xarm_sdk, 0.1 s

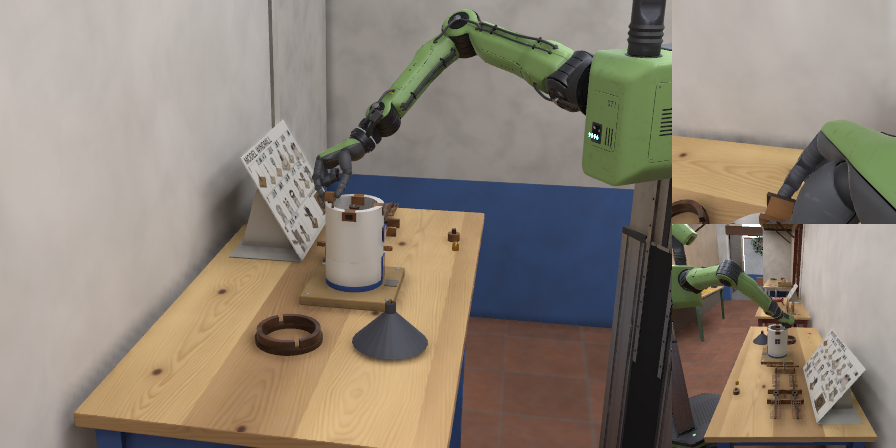R 536 -413 1035, 34 54 -77, 83 -55 -2, 11, tips 15 29 124, 15 64 125, 7 45 63, -10 43 56. Base. Camera 1254 1366 1643, -36 -87 -34, -92 38 0
arm.set_servo_cartesian([536.5, -412.8, 1034.6, -178.4, -39.5, 55.6])
arm.set_gripper_position(95)
arm.move_thumb(15.3, 28.9, 124.0)
arm.move_index(15.1, 64.1, 124.7)
arm.move_middle(6.9, 45.2, 63.0)
arm.move_ring(-9.9, 42.6, 56.0)
base.move(0.0, 0.0, 0.0)

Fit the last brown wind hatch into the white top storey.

arm.set_servo_cartesian([536.0, -411.9, 1033.2, -178.5, -38.6, 55.6])
arm.set_gripper_position(0)
arm.move_thumb(16.3, 38.8, 120.8)
arm.move_index(16.6, 54.5, 122.1)
arm.move_middle(6.9, 44.4, 63.5)
arm.move_ring(-9.9, 42.6, 55.9)
base.move(-0.1, 0.0, 0.0)
